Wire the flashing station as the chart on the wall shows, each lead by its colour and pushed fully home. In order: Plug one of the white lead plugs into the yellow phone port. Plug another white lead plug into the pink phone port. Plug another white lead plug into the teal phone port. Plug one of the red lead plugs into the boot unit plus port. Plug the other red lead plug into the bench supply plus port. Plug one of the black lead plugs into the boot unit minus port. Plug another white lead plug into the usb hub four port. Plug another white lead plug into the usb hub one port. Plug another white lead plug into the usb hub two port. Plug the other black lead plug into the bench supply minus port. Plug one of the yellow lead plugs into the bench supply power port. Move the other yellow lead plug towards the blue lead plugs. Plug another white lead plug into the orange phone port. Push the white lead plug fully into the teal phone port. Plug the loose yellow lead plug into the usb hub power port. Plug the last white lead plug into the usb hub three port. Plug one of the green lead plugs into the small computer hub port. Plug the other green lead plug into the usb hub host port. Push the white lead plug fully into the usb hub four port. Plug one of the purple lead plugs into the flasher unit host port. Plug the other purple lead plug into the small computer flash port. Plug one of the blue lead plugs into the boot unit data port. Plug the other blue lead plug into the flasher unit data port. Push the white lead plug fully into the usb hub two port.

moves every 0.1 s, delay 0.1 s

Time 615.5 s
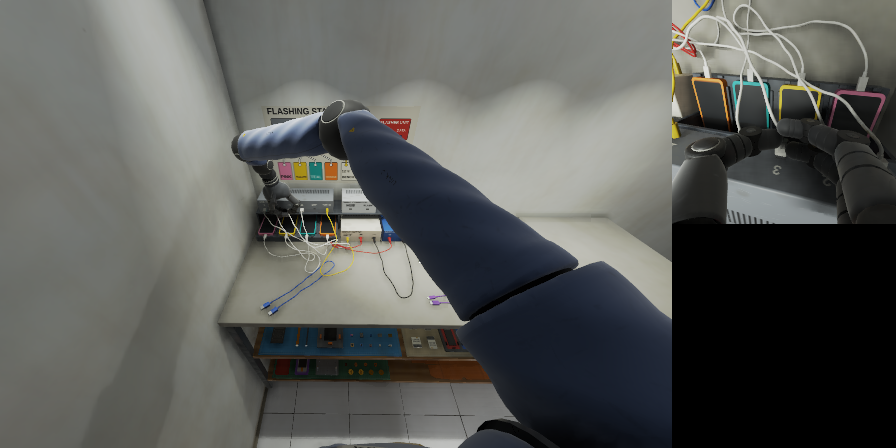C540 R446655453519597514402519501000t500487660i515501659m485513661e506537370

R500499505501500500500
R500499506
R500499507
R500499505
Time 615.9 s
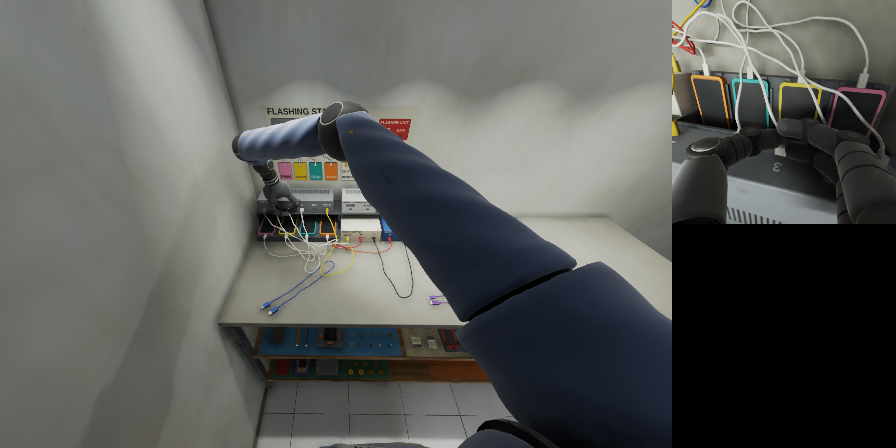C540 R446655454519597514402519501000t500487660i515501659m485513661e505538370

R500499505
hold
hold
R500499503
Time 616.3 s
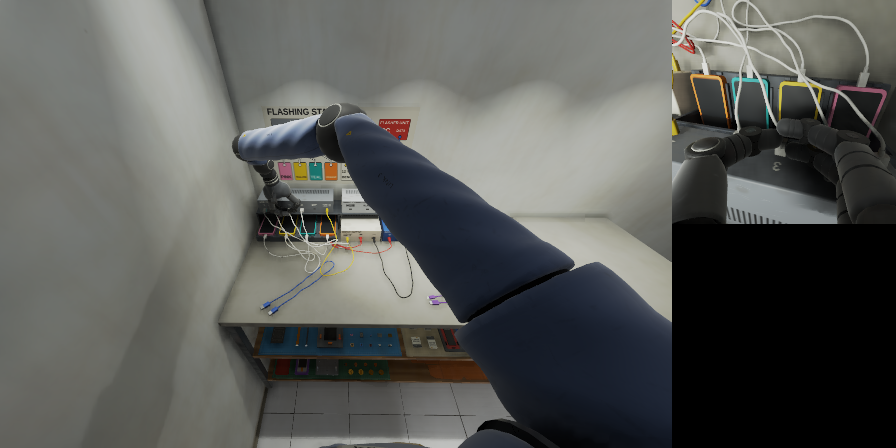C540 R446655455519597514402519501000t500487660i515501659m485512661e505539370

R500499501500500500500e495501498
R500499500t500506495i500500498m500495496
R500499499t500497499i500512500m500503498
Rt500490501i500518501m500508499
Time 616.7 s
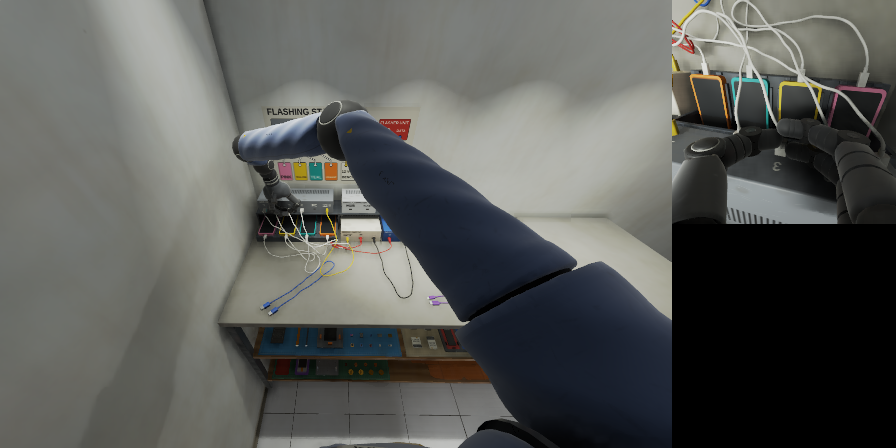C540 R446656454519597514402519501000t500487659i515502659m485513661e505537370

R500498498t500490500i500519502m500510500
Rt500490500i500511501m500512502
Ri500505500m500511502
Rt500499500
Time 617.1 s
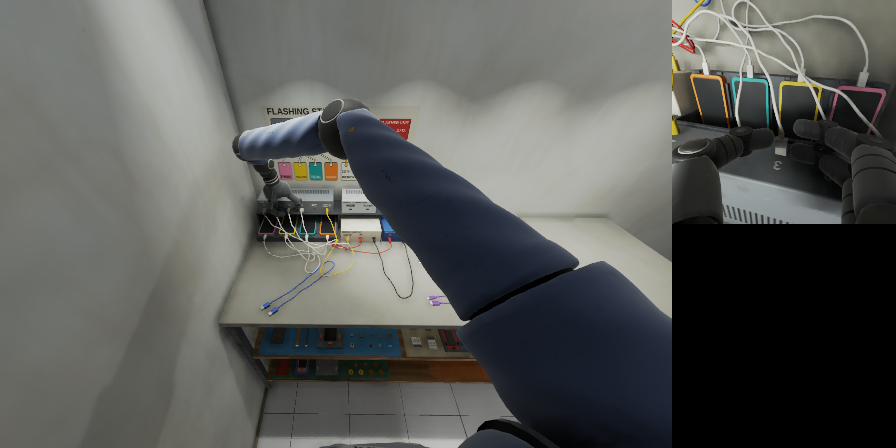C540 R446655454519597514402519501021t500476659i515521660m485519659e506537370

Rt500501500m500506502
R500498498t500502500
R500488494
R500478486
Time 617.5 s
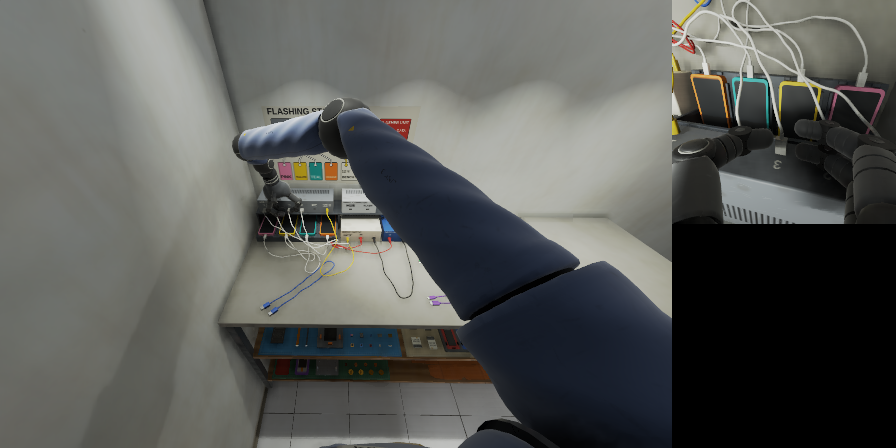C540 R446654453519597514402519501024t500477659i515521660m485525661e506536370

R501478469m500497500
R502486453m500496499
R504494444500499500500m500496499e526481505
R507500441499497500500t500497500i500504500m500501499e527483504
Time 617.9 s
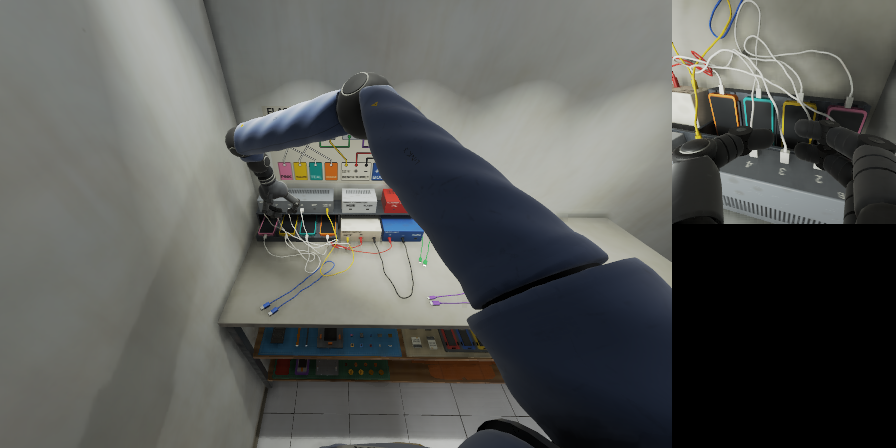C540 R446647438519597515402519501023t500477658i515521660m485523660e516526371

R520501445498491500500
R534499453498484500500t500497500i500503500
R548498467497478500500
R555497478496474500500e566482502
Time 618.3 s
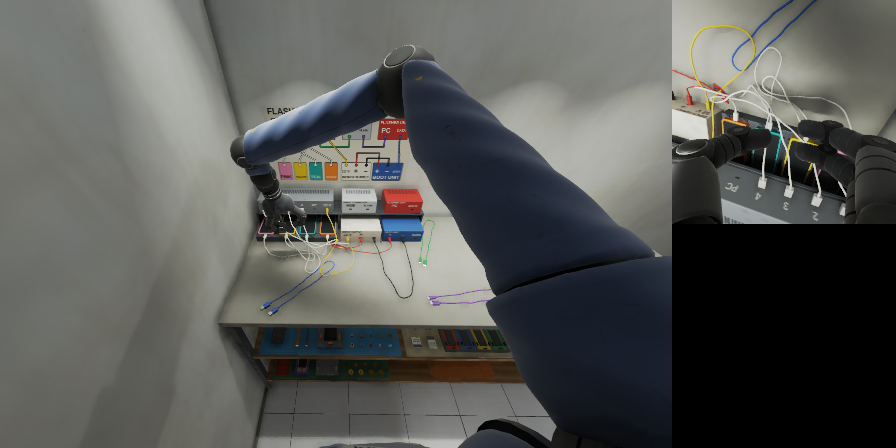C540 R458647417516597518403519483028t500474659i515525660m485525660e534517374

R558496483496472501500e569484499
R558496484497472500500e569485495
R557497484497472500500e567488492
R556496485497472500500e567490489
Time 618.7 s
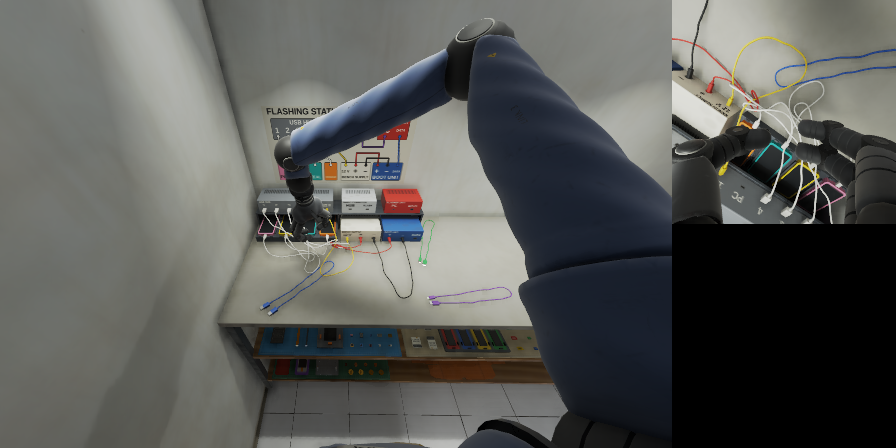C540 R482646410507598520419517444029t500473659i515525660m485525660e563508373

R557497486497472499500e567493486
R558498487497472499500e565496483
R557501489497472499500e563499481
R555505493497471499500e560503480
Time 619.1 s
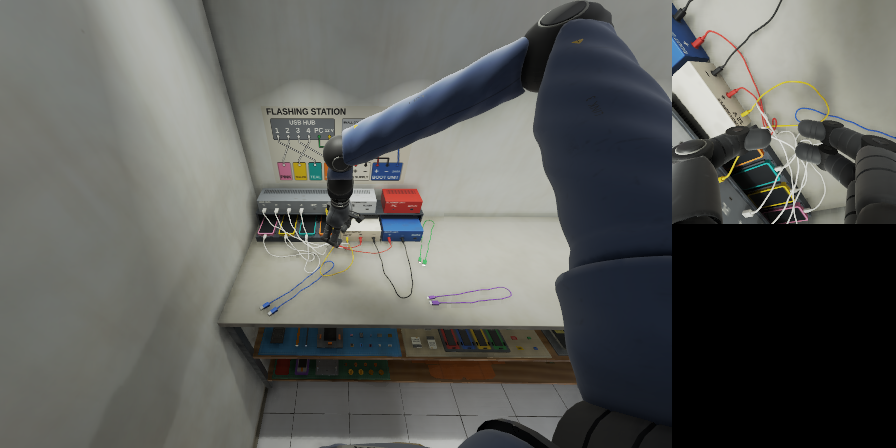C540 R507646404500598518450515415029t500473659i515525660m485525660e592503367

R555509497497470499500e555507480
R555512499498470498500e551508480
R554514500498469498500e545509480
R553514501498469498500e541508480
